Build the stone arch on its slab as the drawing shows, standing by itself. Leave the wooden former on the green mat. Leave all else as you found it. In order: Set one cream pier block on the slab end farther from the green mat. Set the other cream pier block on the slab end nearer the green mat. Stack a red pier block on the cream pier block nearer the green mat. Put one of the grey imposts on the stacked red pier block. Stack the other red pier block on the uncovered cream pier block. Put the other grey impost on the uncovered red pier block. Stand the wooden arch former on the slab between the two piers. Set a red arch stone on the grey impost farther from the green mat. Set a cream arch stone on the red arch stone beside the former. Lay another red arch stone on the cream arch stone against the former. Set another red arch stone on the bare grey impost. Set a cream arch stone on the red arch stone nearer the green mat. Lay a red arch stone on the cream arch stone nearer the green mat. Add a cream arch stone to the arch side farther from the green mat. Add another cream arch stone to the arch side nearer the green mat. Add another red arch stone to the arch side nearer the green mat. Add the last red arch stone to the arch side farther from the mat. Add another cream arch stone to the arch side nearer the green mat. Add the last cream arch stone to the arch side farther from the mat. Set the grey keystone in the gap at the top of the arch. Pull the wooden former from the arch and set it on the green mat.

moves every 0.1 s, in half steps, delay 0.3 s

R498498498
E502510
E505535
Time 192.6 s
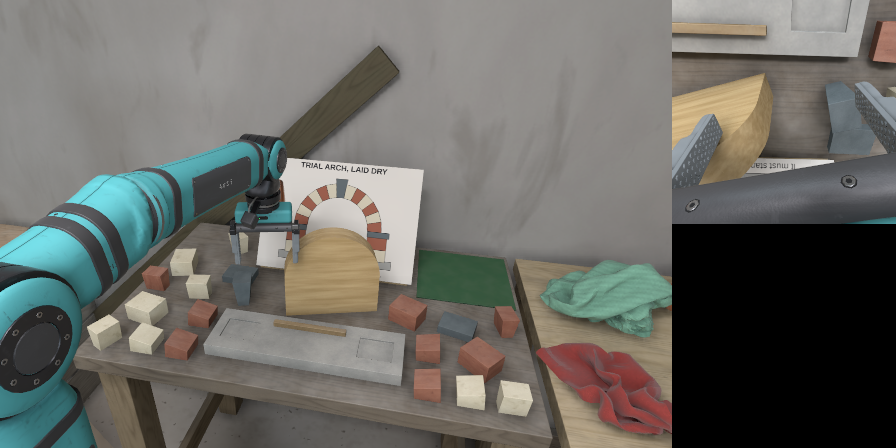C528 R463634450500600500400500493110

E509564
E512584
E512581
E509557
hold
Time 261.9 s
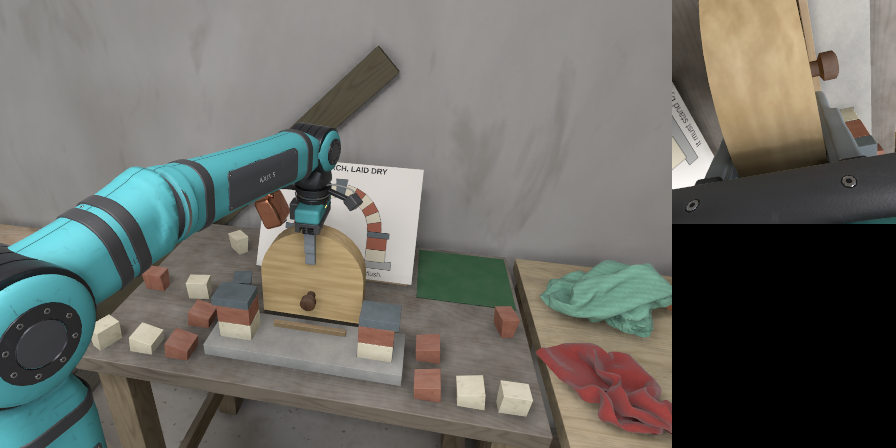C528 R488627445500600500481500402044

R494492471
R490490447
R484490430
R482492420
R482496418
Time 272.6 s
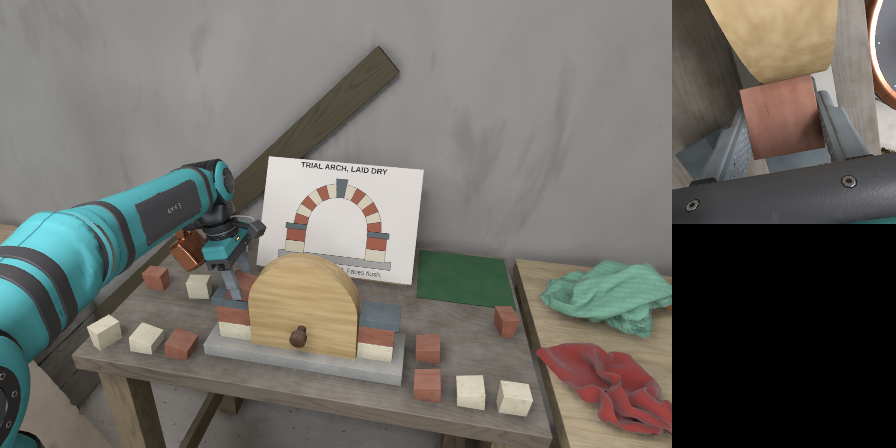C528 R453641434523597495480500402050

hold
R498490498
R492474500
R486450501
R476426501
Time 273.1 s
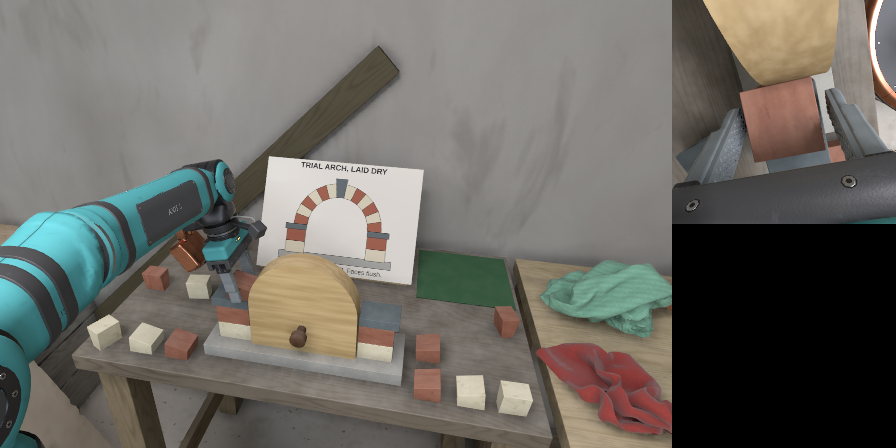C528 R453641434523597495480500402066

R457412499
R426412497500500502500
R396432493501498506504
R373464488502498510500
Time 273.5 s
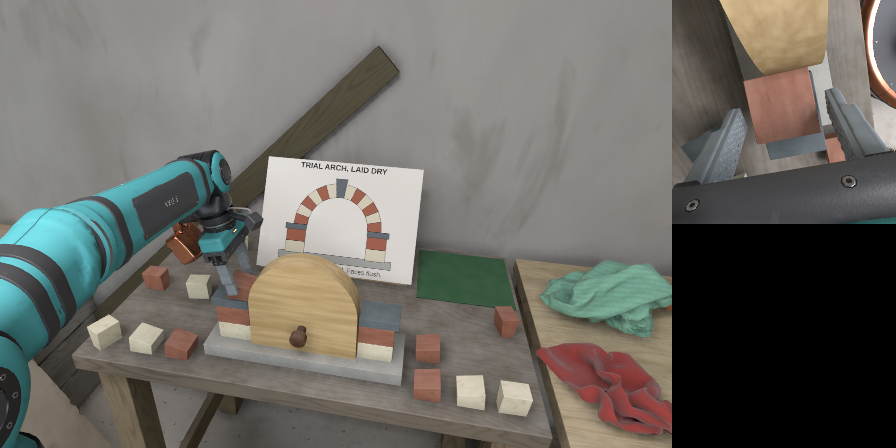C528 R451633435523597495480500402066

R364502485502498512500
R362536483503500516500
R370564483503500518500
R380586481502500520500
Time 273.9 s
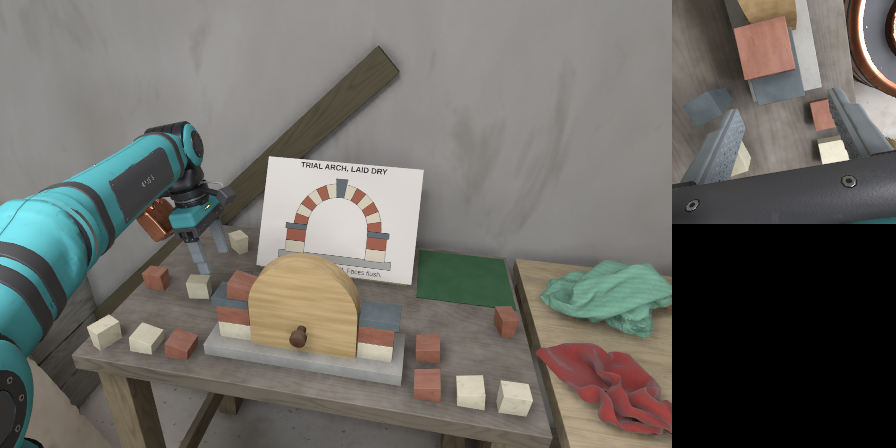C528 R435623434520598496480500402070

R393602483502500520500
R407614484502500520500
R424620486503500518500
R441620489503500516500
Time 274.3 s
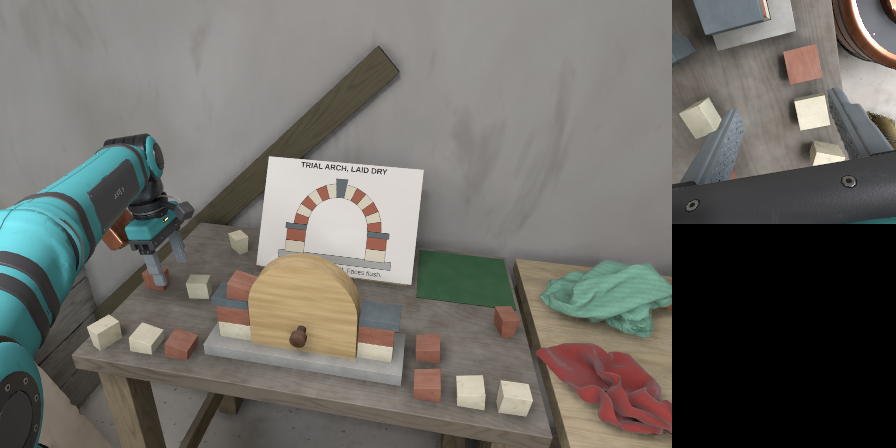C528 R414633431512599498481500402070

R458604492503500514500
R475580495
R487550496
R495526497
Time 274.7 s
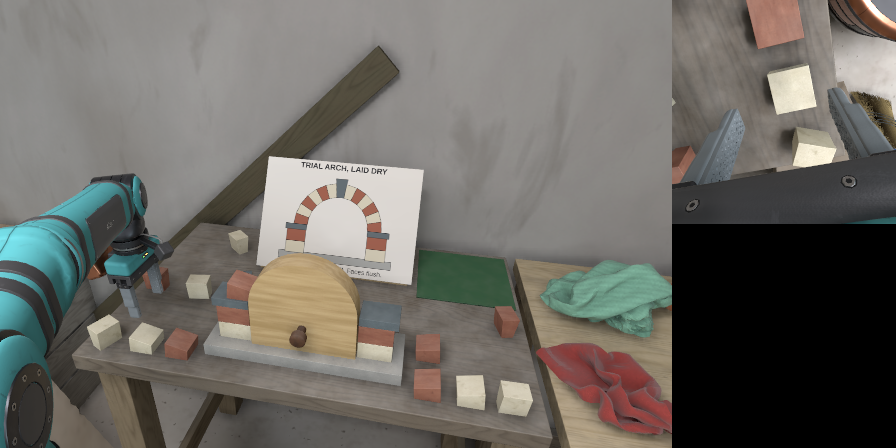C528 R402652429504600499481500402070

hold
hold
hold
hold
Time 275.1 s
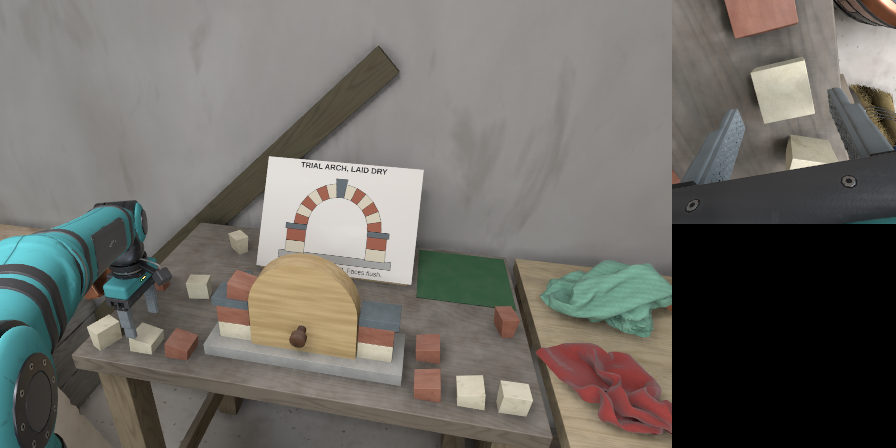C528 R400660429501600500481500402070

R500516498
R500532498
R502548498
R502550500
R502546500
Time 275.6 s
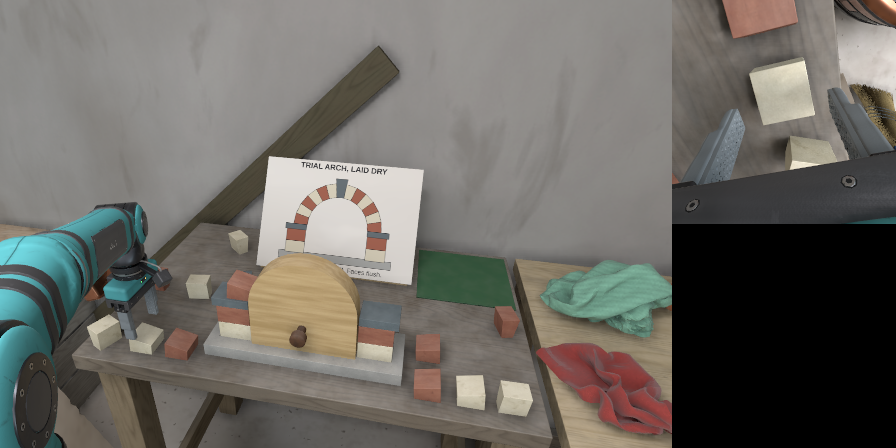C528 R400661429500600500481500402070

R500538498
R500526498
R500516498
hold
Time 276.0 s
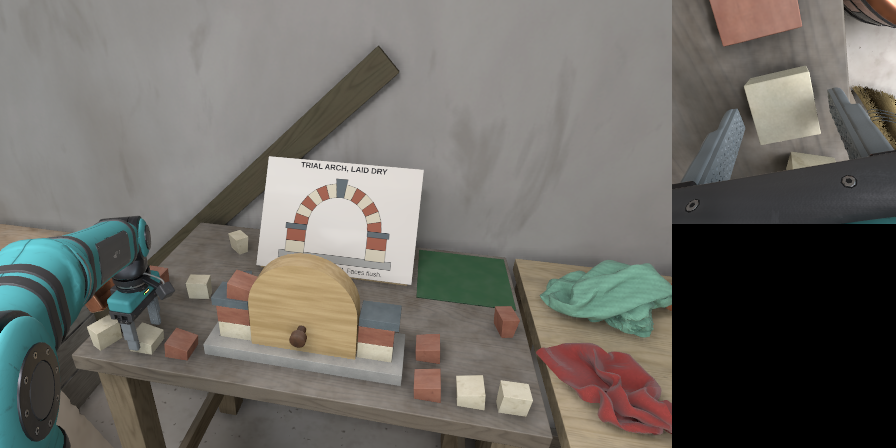C528 R400670429500600500481500402070

hold
hold
R502498498502500500471
hold
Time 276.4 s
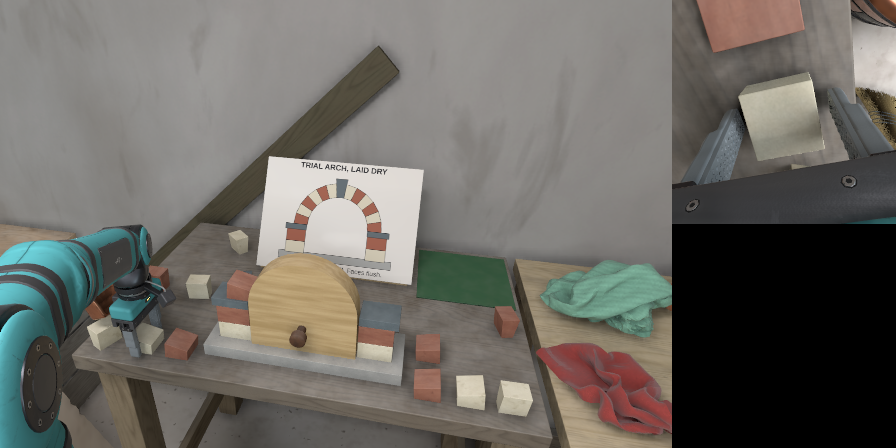C528 R400673429500600500481500402070

hold
hold
R500496500
R500484500
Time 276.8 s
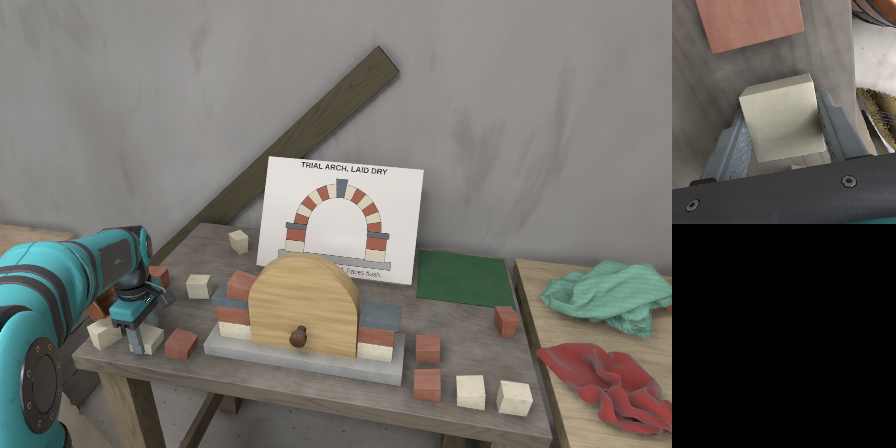C528 R400673429500600500481501402050

R502464500
R508430498500500502500
R516400499501500504500
R527376501
R539366501501500504500
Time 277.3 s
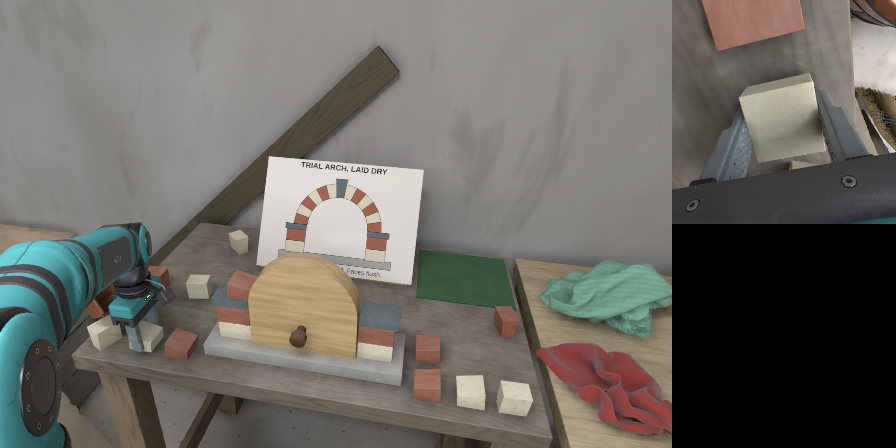C528 R400669429500600500481500402050

R551366502
R564370502500500502500
R574376504
R582382504
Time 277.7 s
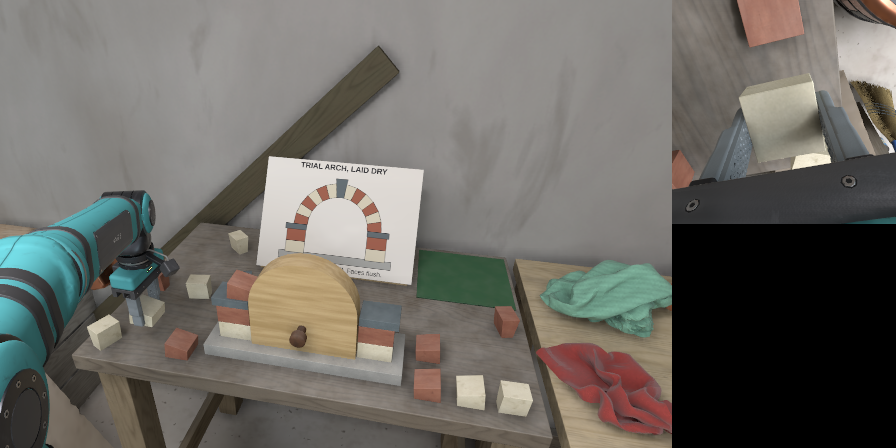C528 R405649430498600501481501402050

R593390504498500500500
R601398505500500502500
R611414507501500504500
R620432509502502508500
